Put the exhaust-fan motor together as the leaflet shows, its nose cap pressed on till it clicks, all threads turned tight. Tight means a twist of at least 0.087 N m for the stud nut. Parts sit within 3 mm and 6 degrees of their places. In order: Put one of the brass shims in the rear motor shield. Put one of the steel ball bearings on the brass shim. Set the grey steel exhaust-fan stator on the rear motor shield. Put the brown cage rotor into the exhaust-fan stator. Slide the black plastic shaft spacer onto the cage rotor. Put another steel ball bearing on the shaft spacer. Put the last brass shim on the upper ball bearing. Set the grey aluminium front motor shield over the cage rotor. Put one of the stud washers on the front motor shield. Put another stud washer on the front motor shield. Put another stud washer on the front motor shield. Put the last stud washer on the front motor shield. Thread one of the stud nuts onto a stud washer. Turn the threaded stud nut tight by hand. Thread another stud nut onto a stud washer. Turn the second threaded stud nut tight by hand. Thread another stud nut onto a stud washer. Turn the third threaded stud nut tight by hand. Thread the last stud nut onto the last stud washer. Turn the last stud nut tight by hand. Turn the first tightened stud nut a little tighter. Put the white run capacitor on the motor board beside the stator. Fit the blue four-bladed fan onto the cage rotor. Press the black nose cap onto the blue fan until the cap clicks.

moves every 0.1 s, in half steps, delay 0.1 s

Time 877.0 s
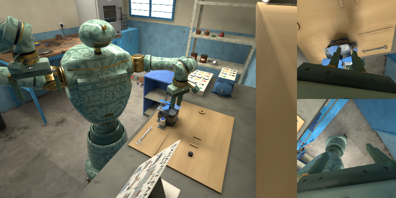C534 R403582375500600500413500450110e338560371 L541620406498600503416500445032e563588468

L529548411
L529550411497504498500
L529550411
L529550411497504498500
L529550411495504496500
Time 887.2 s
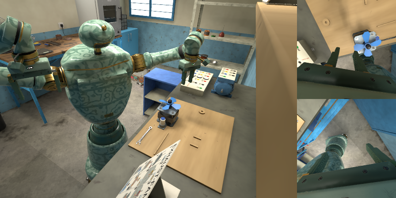C534 R403582375500600500413501450110e338560371 L557599440500600500413500451040e562576504

hold
hold
hold
hold
hold
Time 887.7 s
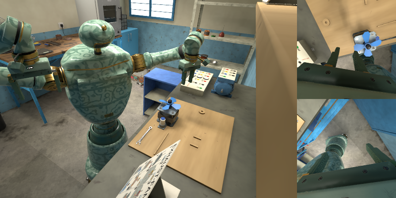C534 R403582375500600500413501450110e338560371 L557599440500600500413500451040e562576504

done
